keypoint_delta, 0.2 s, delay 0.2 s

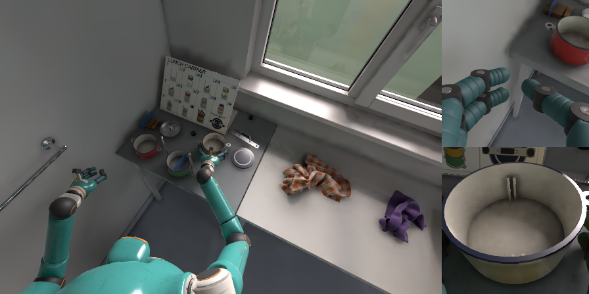R -4 970 598, 15 46 88, 99 0 -17, 126, tips 0 -74 145, 12 73 147, -12 73 147. L -494 868 411, -1 56 83, 100 -2 2, 12, tips 0 15 145, 12 -14 146, -12 -14 146. Base. Camera 997, 3 85 53, 100 -4 0

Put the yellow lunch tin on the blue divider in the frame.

R501502500518498500486498503t500510501i500494500m500494501 L500500500504500501495500500t500499500i500500500m500500500 B500500500
